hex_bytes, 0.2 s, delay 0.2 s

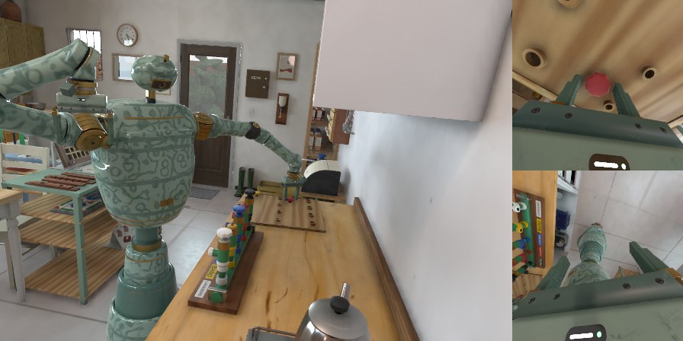R -445 177 841, 0 100 0, -94 0 -34, 110. L 239 585 1651, 0 100 0, -93 0 -36, 60. Base. Camera 619, 2 26 97, 100 -8 0

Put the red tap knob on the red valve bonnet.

8008008008008008000008027FC807800800800756800800800
